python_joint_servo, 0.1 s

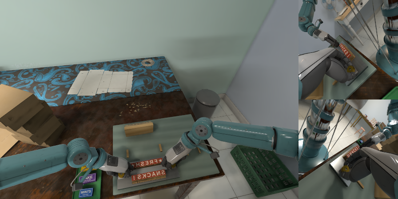R joints 45 49 -78 101 88 -50 -65, 326 -155 800, 0 -1 -100, -21 98 -1, 19, tips 15 30 124, 24 64 126, 7 65 125. L joints 56 38 -95 102 75 -38 -38, 327 68 798, 1 1 -100, 10 100 1, 19, tips 16 -30 124, 24 -64 125, 6 -64 124. Torso joints 364. Base. Camera 129 -15 1422, 69 -12 -72, -18 -98 0
right.servo_j([0.791, 0.858, -1.361, 1.768, 1.530, -0.875, -1.133])
right.gripper.move(0.019)
right.move_thumb(0.015, 0.030, 0.124)
right.move_index(0.024, 0.064, 0.126)
right.move_middle(0.007, 0.065, 0.125)
left.servo_j([0.984, 0.668, -1.650, 1.779, 1.313, -0.671, -0.658])
left.gripper.move(0.019)
left.move_thumb(0.016, -0.030, 0.124)
left.move_index(0.024, -0.064, 0.125)
left.move_middle(0.006, -0.064, 0.124)
torso.move(0.364)
base.move(0.000, 0.000, 0.000)

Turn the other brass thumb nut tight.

right.servo_j([0.586, 0.928, -1.208, 1.921, 1.164, -0.710, -0.579])
right.gripper.move(0.005)
right.move_thumb(0.017, 0.041, 0.121)
right.move_index(0.023, 0.057, 0.124)
right.move_middle(0.006, 0.060, 0.124)
left.servo_j([1.062, 0.556, -1.676, 1.610, 1.668, -0.886, -1.242])
left.gripper.move(0.005)
left.move_thumb(0.016, -0.041, 0.120)
left.move_index(0.023, -0.059, 0.124)
left.move_middle(0.006, -0.060, 0.123)
